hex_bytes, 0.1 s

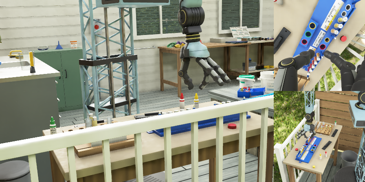R 234 265 1303, 6 100 -5, 78 -7 -62, 25, tips 0 -26 176, 30 124 157, 0 23 178, -30 124 157. Camera 432, -1 21 98, 100 5 0

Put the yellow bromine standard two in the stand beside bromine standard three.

707710804800800800D4D800800800800800800800800800800800800
